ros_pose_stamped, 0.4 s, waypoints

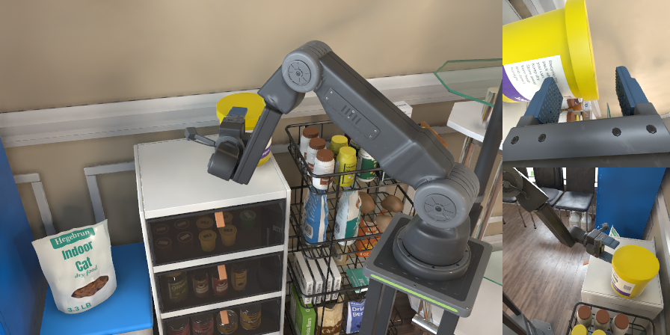R 532 -161 948, 37 -93 0, 0 0 100, 70. Camera -82 735 1553, 45 -70 -56, -84 -54 0
pose: {position: {x: 0.5318, y: -0.1606, z: 0.9480}, orientation: {x: 0.694, y: 0.135, z: 0.133, w: 0.695}}
gripper: {position: 0.0696}

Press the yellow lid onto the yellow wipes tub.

pose: {position: {x: 0.5224, y: -0.1379, z: 0.9935}, orientation: {x: 0.717, y: 0.094, z: 0.157, w: 0.673}}
